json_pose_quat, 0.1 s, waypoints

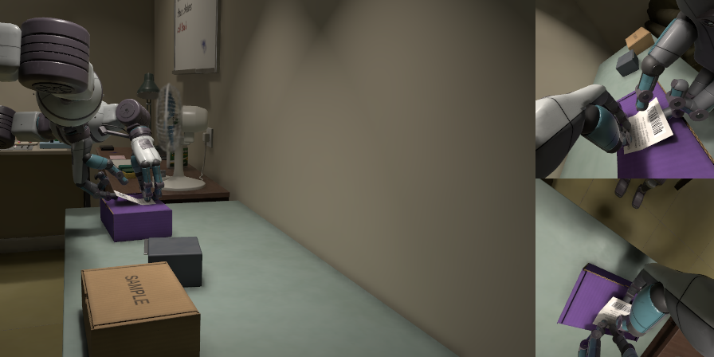R 724 88 125, 85 -2 -53, -51 23 -83, 14, tips 21 35 153, 22 85 155, 9 55 93. L 811 86 98, 8 -1 -100, -14 99 -2, 6, tips 21 -45 153, 30 -71 155, 6 -72 155. Base. Camera 434 -1321 416, 47 86 -18, 88 -47 4
{"right": {"position": [0.724, 0.088, 0.125], "rotation": [0.377, -0.538, 0.688, -0.309], "gripper": 0.014, "thumb": [0.021, 0.035, 0.153], "index": [0.022, 0.085, 0.155], "middle": [0.009, 0.055, 0.093]}, "left": {"position": [0.811, 0.086, 0.098], "rotation": [0.039, -0.069, 0.997, -0.009], "gripper": 0.006, "thumb": [0.021, -0.045, 0.153], "index": [0.030, -0.071, 0.155], "middle": [0.006, -0.072, 0.155]}, "base": [0.000, 0.000, 0.000]}

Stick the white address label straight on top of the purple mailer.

{"right": {"position": [0.718, 0.087, 0.123], "rotation": [0.377, -0.539, 0.688, -0.307], "gripper": 0.012, "index": [0.022, 0.081, 0.155]}, "left": {"position": [0.812, 0.086, 0.091], "rotation": [0.036, -0.075, 0.996, -0.010], "gripper": 0.007}}
